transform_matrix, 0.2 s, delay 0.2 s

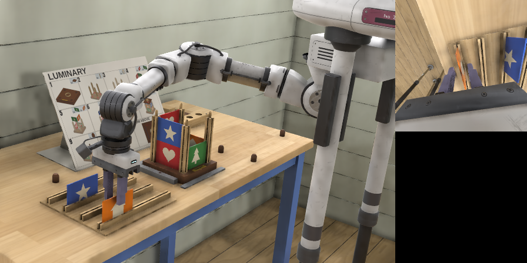R 424 552 915, 0 0 -100, 99 13 0, 30. Base. Camera -516 1288 1509, 64 -69 -33, -71 -70 7
matrix: -0.126 0.992 -0.001 0.424 0.992 0.126 0.004 0.552 0.004 0.000 -1.000 0.915; gripper: 0.030
base: 0.000 0.000 0.000

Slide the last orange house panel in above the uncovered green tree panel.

matrix: -0.126 0.992 0.000 0.423 0.992 0.126 0.005 0.551 0.005 0.000 -1.000 0.911; gripper: 0.000
